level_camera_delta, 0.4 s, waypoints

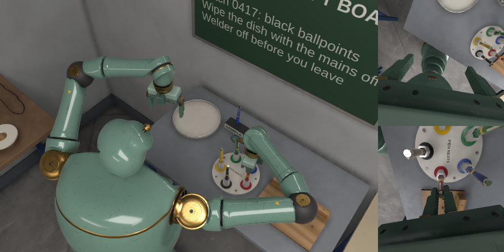R 208 1165 683, 0 100 0, 44 0 90, 12. L -112 965 824, 0 100 0, 93 0 -36, 110. Base. Camera 2166, -2 79 61, 100 3 0

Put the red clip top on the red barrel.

R500503500500602500488 L501500500 B500500500
